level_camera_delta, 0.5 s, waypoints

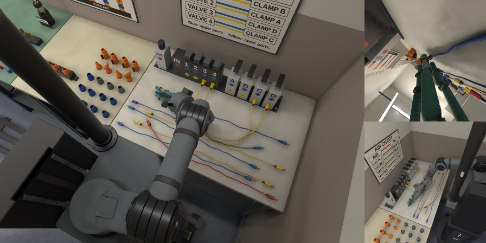R -153 949 589, -65 39 65, 27 92 -28, 27. Base. Camera 979, -4 91 41, 100 5 0

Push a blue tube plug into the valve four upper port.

R497513502500501500473
